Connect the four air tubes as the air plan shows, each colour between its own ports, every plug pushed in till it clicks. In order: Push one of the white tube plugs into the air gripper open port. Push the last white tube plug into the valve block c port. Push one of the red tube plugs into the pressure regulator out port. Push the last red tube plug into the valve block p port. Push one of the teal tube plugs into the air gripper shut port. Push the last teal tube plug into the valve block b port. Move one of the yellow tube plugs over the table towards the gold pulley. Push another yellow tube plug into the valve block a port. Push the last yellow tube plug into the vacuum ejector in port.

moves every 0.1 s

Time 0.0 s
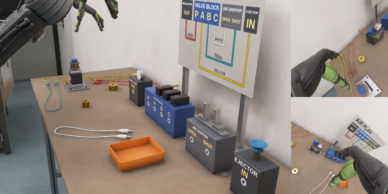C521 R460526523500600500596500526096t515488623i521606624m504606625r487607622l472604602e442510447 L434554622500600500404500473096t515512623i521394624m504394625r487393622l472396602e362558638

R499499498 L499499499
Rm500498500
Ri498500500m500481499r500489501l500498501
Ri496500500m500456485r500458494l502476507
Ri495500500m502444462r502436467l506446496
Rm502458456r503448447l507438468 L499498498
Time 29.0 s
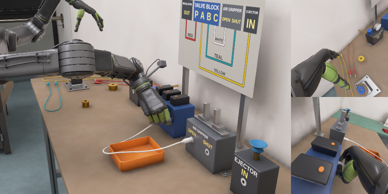C521 R519613489536592513533500406001t516535606i518557608m506545563r490543556l478541551e457547445 L434554622500600500404500473096t515512623i521394624m504394625r487393622l472396602e362558638

R497499498
R496499498t504517490i504484490
R497499499t501506497i501494497
R499499500t499499500i500501500
Rt499497501i500503500
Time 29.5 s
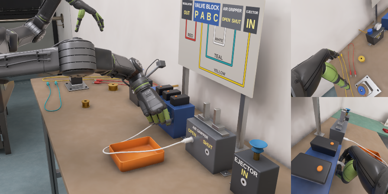C521 R519613489536592513534500406002t517535606i518558608m506545563r490543556l478541551e457545445 L434554622500600500404500473096t515512623i521394624m504394625r487393622l472396602e362558638

R498498499t499495501i499504500
R495493497t500491501i499509499m500499505r500498503l500499501
R491486494t501494501i499509499m500499506r500499503l501498505
R485480492t501498499i499505499m500500506r500498507l500499504
R479477489i500500501m500500506r500500504l500499503
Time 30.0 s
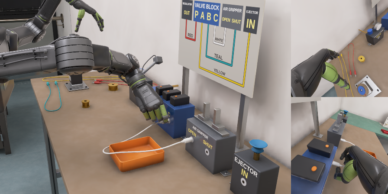C521 R515608487536592513534500406015t517526607i517568607m506544568r490541560l478540555e456542441 L434554622500600500404500473096t515512623i521394624m504394625r487393622l472396602e362558638

R471475485i500498500m500499505r500500504l500500502
R464475483m500499504r500500502
R464477483r500500502l501500502
R467479484r500500502
R475485488r500500502l500500502
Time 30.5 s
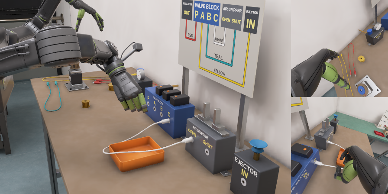C521 R497595479536592513534500406012t517528606i517567607m506543574r490541564l479539557e450534427 L434554622500600500404500473096t515512623i521394624m504394625r487393622l472396602e362558638

R484490492r500499501l500500502
R492495496r500499501
hold
hold
hold
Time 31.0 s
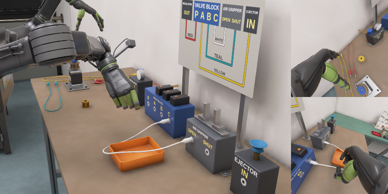C521 R493593478536592513534500406012t517528606i517567607m506543574r490540566l478539559e449533425 L434554622500600500404500473096t515512623i521394624m504394625r487393622l472396602e362558638

hold
B499505504
B497515511
B495526519
R497497505499500500500 B494535526
